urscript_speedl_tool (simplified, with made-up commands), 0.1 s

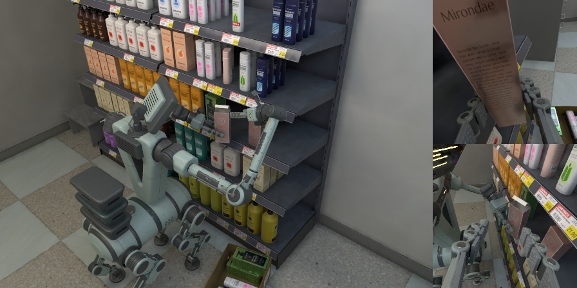R 71 794 1339, -50 43 75, 86 13 50, 55. L -11 1029 1560, 90 40 -20, -23 1 -97, 43. Camera 1856, -2 58 82, 100 4 0

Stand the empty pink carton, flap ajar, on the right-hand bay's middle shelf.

right: speedl(in_tool([0.000, 0.000, 0.000, 0.00, 0.00, 0.00]), a=5)
right: rq_move(79)
left: speedl(in_tool([0.018, -0.161, 0.105, 0.52, 0.00, -0.18]), a=5)
left: rq_move(180)
